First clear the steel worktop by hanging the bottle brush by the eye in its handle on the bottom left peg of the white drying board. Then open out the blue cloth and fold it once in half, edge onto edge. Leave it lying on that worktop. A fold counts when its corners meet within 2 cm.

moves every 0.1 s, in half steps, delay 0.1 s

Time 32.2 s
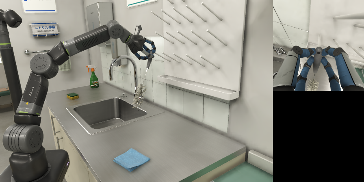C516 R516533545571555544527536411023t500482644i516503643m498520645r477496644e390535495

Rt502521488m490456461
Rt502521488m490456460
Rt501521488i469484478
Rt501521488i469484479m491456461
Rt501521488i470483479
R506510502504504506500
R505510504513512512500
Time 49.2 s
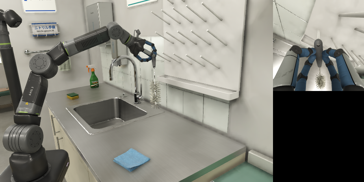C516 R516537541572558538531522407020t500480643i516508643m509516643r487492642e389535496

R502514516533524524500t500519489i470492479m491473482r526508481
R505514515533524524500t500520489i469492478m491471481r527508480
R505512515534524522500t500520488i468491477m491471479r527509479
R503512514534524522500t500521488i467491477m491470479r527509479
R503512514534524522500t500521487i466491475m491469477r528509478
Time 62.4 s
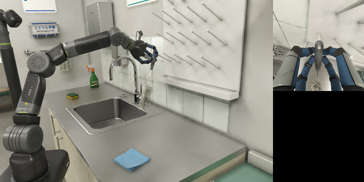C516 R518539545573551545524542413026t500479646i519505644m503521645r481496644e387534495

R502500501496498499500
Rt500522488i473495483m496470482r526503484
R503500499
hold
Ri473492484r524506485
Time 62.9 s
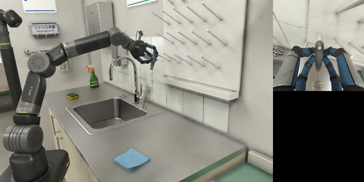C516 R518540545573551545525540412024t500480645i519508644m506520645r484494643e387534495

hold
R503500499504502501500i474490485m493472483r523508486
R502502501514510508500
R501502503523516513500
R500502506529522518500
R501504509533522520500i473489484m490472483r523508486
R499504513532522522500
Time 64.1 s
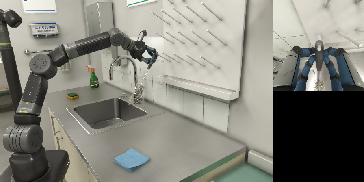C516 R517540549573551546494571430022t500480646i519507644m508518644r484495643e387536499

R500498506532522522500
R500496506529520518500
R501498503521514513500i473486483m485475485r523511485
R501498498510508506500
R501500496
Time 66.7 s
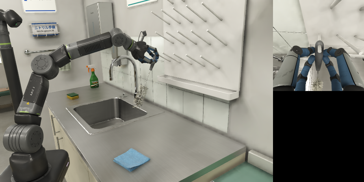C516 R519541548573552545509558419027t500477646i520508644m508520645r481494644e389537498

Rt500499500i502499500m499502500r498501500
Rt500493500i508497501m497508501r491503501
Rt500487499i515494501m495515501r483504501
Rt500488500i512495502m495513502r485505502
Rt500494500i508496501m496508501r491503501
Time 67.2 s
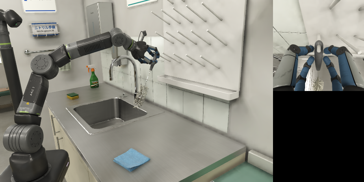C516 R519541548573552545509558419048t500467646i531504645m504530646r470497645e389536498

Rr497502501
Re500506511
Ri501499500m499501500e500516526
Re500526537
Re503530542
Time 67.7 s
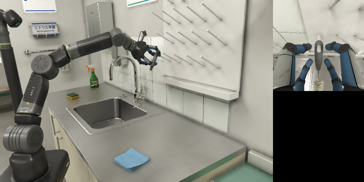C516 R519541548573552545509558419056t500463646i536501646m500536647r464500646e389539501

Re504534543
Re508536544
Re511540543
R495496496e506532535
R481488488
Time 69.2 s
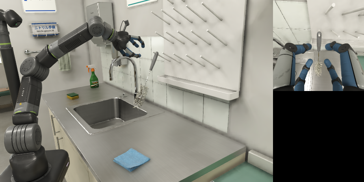C516 R496527535573552545509558419057t500463646i536500646m500536647r464500646e372540507

hold
hold
Rt500499501i503500501m500502501r497500501
Rt500488504i516500503m500513503r484500503
Rt500471505i542500502m500530504r458500502
Rt500458500i564500489m500542500r435500489
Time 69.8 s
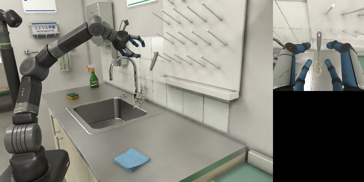C516 R497527535573552545509558419084t500450651i554500650m500549650r447500650e372540507

Rt500463496i558500481m500537497r441500481
Rt500480496i532500486r469500486
Rt500493498i513500491m500509497r487500491
Ri508500493r492500493
Rt500499499i505500496
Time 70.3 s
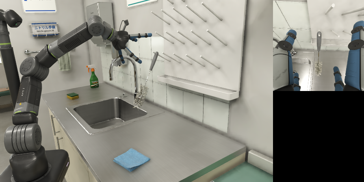C516 R497527535573552545509558419150t500415647i609500634m500585647r390500633e372540507

R496504494497500503500t500506500i506500495m500496500
R490512481494500509500t500511500m500490500
R483526461489502517500t500512500m500489500
R476542441485502526500t500509499m500490499
R470552425480502533500t500506499m500490499
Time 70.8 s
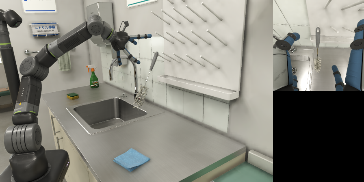C516 R494531529568560542504554416129t500428647i614500630m500573647r386500629e372539506

R464558417479502537500t500505500m500489500
R463560414478502539500t500505500m500488500
R465560415478502539500t500506500m500488500
R469556423480502535500t500507500m500488500
R474544436484502530500t500508500m500488500e521498496
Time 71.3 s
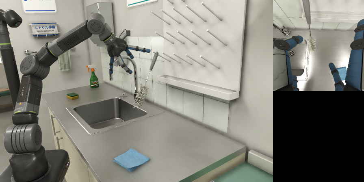C516 R486544511549582530490540409103t500437647i614500630m500556647r386500629e376537502

R481532456487500521500t500508500m500488500
R490516477t500508500m500488500
Rt500508500m500488500
Rt500509500m500488500
R500500500t500512500m500488500
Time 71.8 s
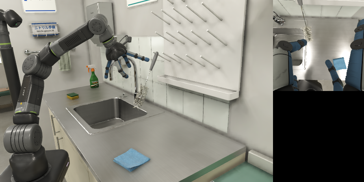C516 R483548505542587525486534407072t500450647i614500630m500538647r386500629e378537502

Rt500512500m500495500
Rt500512500m500495500
R500498500t500512500m500497500
R496494499503500499500t500505498m500490497r501500501
R495486496503500497500t500501500m500499500r499500500
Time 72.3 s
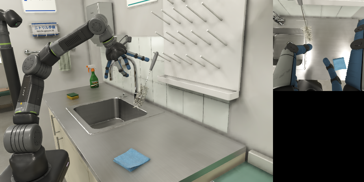C516 R483548505542587526486534407045t500468646i614500630m500528646r386500629e378537502

R490480492504500495500t500502500m500499500
R488472491504500495500t500513496i498500501m500485494r503500503
R484466485507500494500t500500501i500500499m500502500r501500500
R483462484509500493500t500500501i501500499e479484477
R481458477512498492500m500509503r498500498e475482471
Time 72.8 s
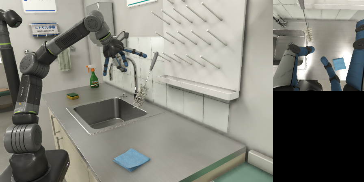C516 R481541503545584529488538408038t500471646i614500630m500525645r387500630e375535500

R478454474512498492500e475480466
R478452470514498491500r499500500e476480464
R476450464514500491500e474480462
R479452457516500491500e474480457
R479454451516500491500e476480452
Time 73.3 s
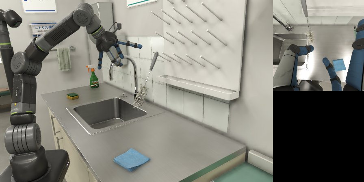C516 R476531497551578538492548413041t500471646i615500629m500528646r385500629e369531492

R481458445517500494500e478478448
R483462441519500495500e481480445
R487470436520500497500e484480442
R491478432522500498500e490482440
R497488428522502500500e493482437
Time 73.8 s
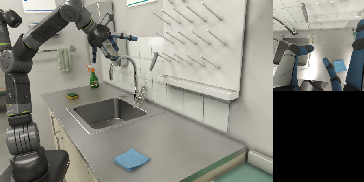C516 R473523484553569549494561421041t500471646i615500629m500528646r385500629e365526480

R504498426521504502500e497484436
R509510424519504506500e504486437
R515522426520504508500e509488439
R521534426519506512500e515490441
R526548431516506513500e521492444
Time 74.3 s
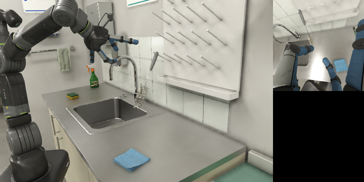C516 R474525468552563557489572431041t500471646i615500629m500528646r385500629e366524467

R531560433515508517500e525494448
R534572438512508518500e530496452
R536582443511510522500e532498457
R535590450508508523500e537500461
R535598456507508525500e541502467
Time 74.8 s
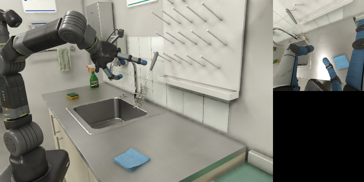C516 R481541455547564560474575439041t500471646i615500629m500528646r385500629e372523456

R533606461505508526500
R530610467500508528500
R526614472497508529500
R524614477495508528500e551506492
R519614484493508527500e551508501
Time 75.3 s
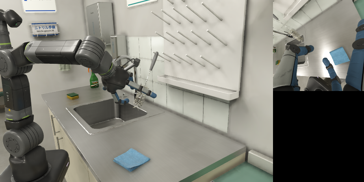C516 R487564448537572559456569442041t500471646i615500629m500528646r385500629e382524451

R513616488491508529500e552508510
R511620489488506530500e553510517
R504608491484506528500e549510522
R499600491483506526500e545512527
R494592493481504525500e539512531
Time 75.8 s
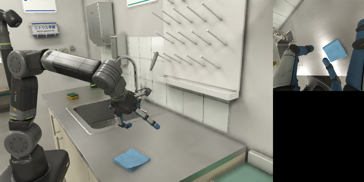C516 R489588445523583551441553440041t500471646i615500629m500529646r385500629e393526455

R490584492480504522500e536512534
R488574491478504522500e533512537
R487566490477504519500e527512541
R485558490476502516500e523512544
R485548490477502514500e521512545
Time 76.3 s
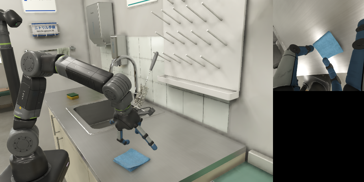C516 R486605443511592537432534435041t500471646i615500629m500529646r385500629e400529463

R485540490478502513500e516512545
R484532491478502511500e513512544
R484526491477500510500e508512544
R487518490477500508500e504510543
R488514491478500506500e503510542
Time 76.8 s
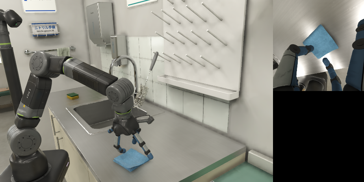C516 R482612440503598521430517431041t500471646i615500629m500529646r385500629e403531472

R488508491481502505500e501510539
R490504494483502504500e498510536
R490502494484502502500e497508533
R491500494484500502500e496508531
R491498494487500501500e495508528
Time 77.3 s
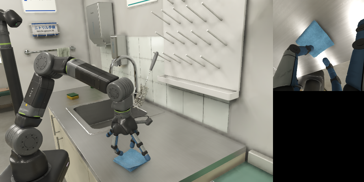C516 R480613438501600508428506430041t500471646i615500629m500529646r385500629e403533480

R493496495488500502500e497506523
R495496496491500501500e497504518
R496496499493500501500e497504514
R498498499494500500500e497504512
R498498499
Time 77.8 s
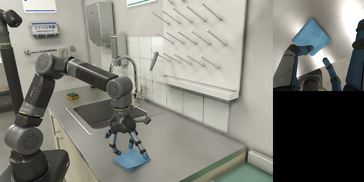C516 R479612437500600501428501430041t500471646i615500629m500529646r385500629e402534484

hold
hold
R498514499503500499500e509508510
R499530497503500497500e514514519
R500548496507500494500e517514516
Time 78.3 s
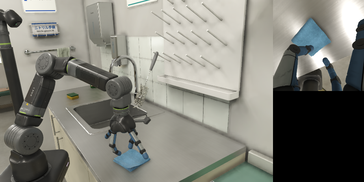C516 R479614437501600501428501430041t500471646i615500629m500529646r385500629e403535486

R501556496507500492500
R501556496507500492500
R501550498505500493500
R501532498
hold
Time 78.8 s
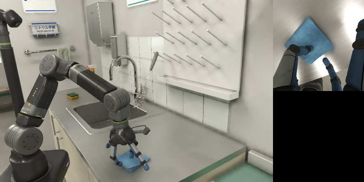C516 R479625437506600505429508430041t500471646i615500629m500529646r385500629e405536486

hold
hold
R500504500
R500510500
R500512500
hold
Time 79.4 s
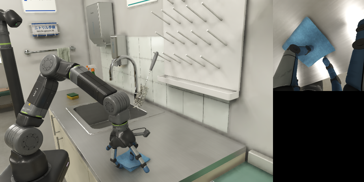C516 R479627437506600505429508430041t500471646i615500629m500528646r385500629e406537486

R499504497
Rm500501501
hold
R500502500
hold
Rm501503501
Rm501503502
R500502500499500502500
R502500501493500508500m501504502
R501498503486500514500
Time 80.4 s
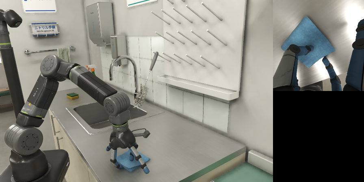C516 R479627437504600504429506430040t500471646i615500629m500528646r385500629e406537486

R501498503486500514500
Rm500501500
Rm499499499
Rt500499500
Rm500499499
Rt500502501m500497500
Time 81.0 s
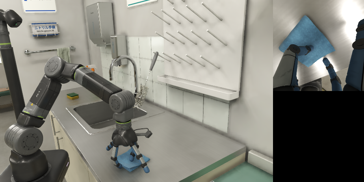C516 R479626437498600498428497430042t500471646i615500629m500529647r385500629e408540490

R502500501t500504500m500495500
R503500503t500504500
R505502504t500505500m500495500
R507502505499500502500t500505500m500495500
R507502505t500505500m500495500
R506500507t500505500m500495500
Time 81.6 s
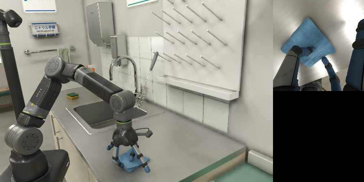C516 R480626437498600498428497430028t500478646i615500629m500523647r385500629e409540490

R504500506t500504500m500494500
R506500507499500502500t500504500m500494499
R507502505t500504500m500494499
R507502505497500501500t500504500m500494500
R505502504497500501500t500504500
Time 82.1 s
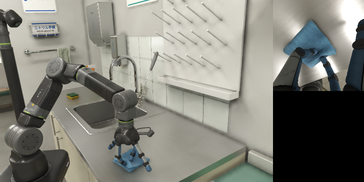C516 R481626439497600497429496430013t500485646i615500629m500515646r385500629e410541490

R504500506t500504500m500495500
R504500506500500500500t500504501m500494500
R504500506t500504500m500494499
R507500505503500497500t500505500m500493499
R507500505t500505500m500493499
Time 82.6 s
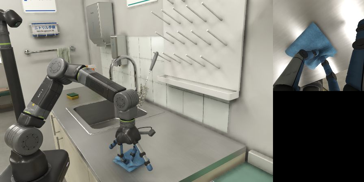C516 R482626440497600497429495430003t500491647i615500629m500510648r385500629e410542491

R505500504503500497500t500505500m500496499
R501502503t500502499m500494498
Rt500507496i498500502m500487493r501500501
Rt500511493i494500505m500480489r504500504
Rt500514492m500477487r508500506
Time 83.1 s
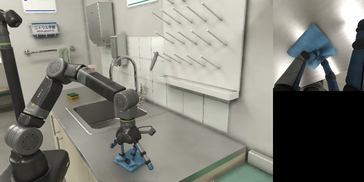C516 R483626440498600498428498430000t500493648i614500630m500509649r386500630e410541490

Ri494500505r507500506
Ri494500505m500478487r506500505
R502500501i494500505r507500505
R502484501503500499500i493500505
R505466504503500497500
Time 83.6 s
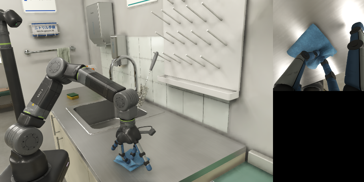C516 R483626440498600498428498430000t500493648i605500638m500509649r397500638e410541490

R507450505r505500503
R508448507i498500501r505500503
R506464507i498500501r505500503
Ri497500501
Ri497500502r502500501
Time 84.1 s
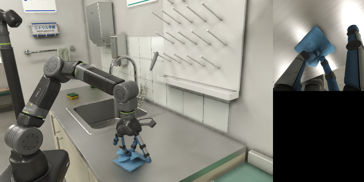C516 R484617442500600500428500430000t500493648i599500641m500509649r403500642e407539489

R500498500i496500502
Ri496500502r502500501
R502498501i498500501
R511490511i497500501
R523482522r501500500
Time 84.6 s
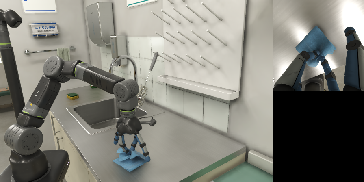C516 R484617442500600500428500430000t500493648i594500643m500509649r406500644e408539489

R537482536
R545488544i497500501r502500500
R549502550r503500501
R551512551r503500501
R551522551
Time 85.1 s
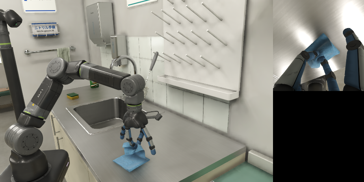C516 R493614450499600500428499430000t500493648i590500645m500509649r409500644e412543491

R548528547501500498500
R544536546
R543540543
R539540537
R534536533
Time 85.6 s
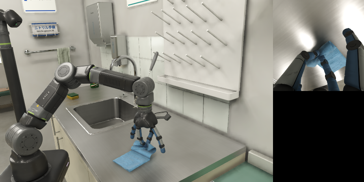C516 R503621460500600500428500430000t500493648i590500645m500509649r410500645e419550494

R522524522
R511512511
hold
hold
hold
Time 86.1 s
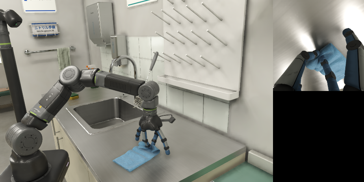C516 R506625463500600500428500430000t500493648i590500645m500509649r410500645e421552495

hold
Rt500506495i507500497m500487491r494500497
Rt500492498i514500492m500504496r483500491
Rt500483499i520500487m500515498r480500488
Rt500482501m500518500r485500490
Ri510500493r490500492
Rt500496500i505500496m500507501
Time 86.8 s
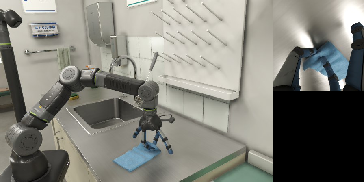C516 R506625463500600500428500430029t500476647i609500633m500521646r390500633e421552495

Ri504500497
Ri503500498
hold
hold
R502488501
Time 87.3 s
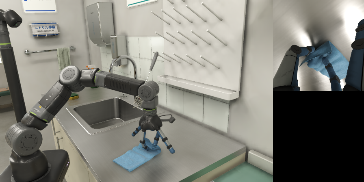C516 R506625463500600500428500430035t500474646i615500629m500525647r386500630e421552495

R502472501
R503454503
R503444503
R503446503
R504454501
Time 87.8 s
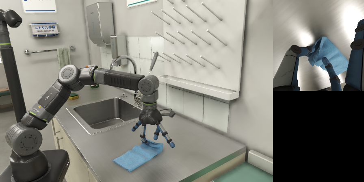C516 R507616464500600500429500430035t500474646i615500629m500525647r386500630e420550493

R504472501e503502499
R502486501
hold
hold
hold
R492502499500516500500t500502500m500498500
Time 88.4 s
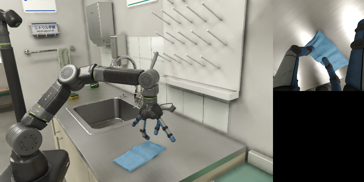C516 R507613464500600500428500430035t500474646i615500629m500525647r386500630e420550493

R486504498500532500500t500502499m500496498
R480506496500544500500t500506498i498500502m500490496r502500502
R480508496500546500500t500501500i500499500m500499500r500500499
R481508494500548500500t500503499i499500501m500496499r501500501
R480508496500548500500t500499501i501500499m500504502r499500499
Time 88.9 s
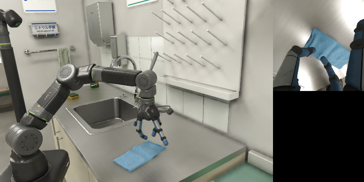C516 R504614464500600500412500453026t500478645i614500630m500520645r388500631e418550495

R478508496500548500500t500499501r497500497
R478508496500546500500
R478508496500548500500
R480508496500548500500r497500497
R480506496500548500500i502500498
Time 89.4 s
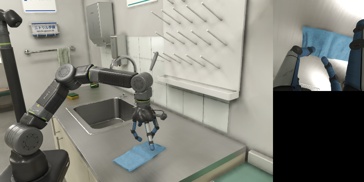C516 R499615463501600500401501487030t500477646i613500631m500523646r388500631e415550499

R478508496499546502500
R478506496500546500500
R478508496502546501500e494512521
R480506496500548500500e494512521
R480508496499548502500e494514519
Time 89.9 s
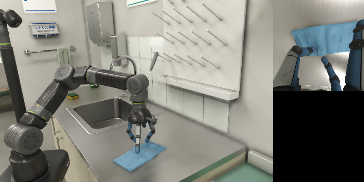C516 R495617462500600500403500522030t500477646i613500631m500523646r388500631e413552503

R480508496500548500500e491510518
R479508494500548500500
R478508496500546500500
R480506496500546500500
R480508496500546500500
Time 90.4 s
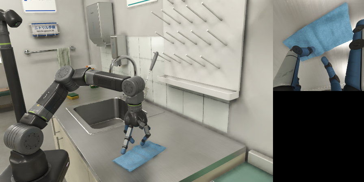C516 R490619461500600500417500555030t500477646i613500631m500523646r388500631e411554507

R480506496500544500500
R486506497500532500500
hold
hold
hold
